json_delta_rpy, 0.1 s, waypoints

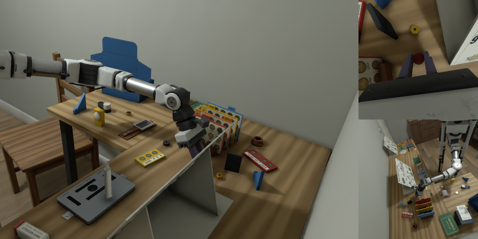R 914 -265 34, 32 -41 -85, -79 -61 0, 27. Base. Camera 552 -963 606, 32 82 -48, 95 -31 9

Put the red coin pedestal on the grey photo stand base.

{"arm": {"position": {"x": -0.3, "y": 0.1, "z": 26.3}, "rotation": {"roll": 0.4, "pitch": 0.3, "yaw": -0.1}, "grip": 0.00}, "base": {"forward": 0.1, "left": -0.2, "turn_left": 0.0}}
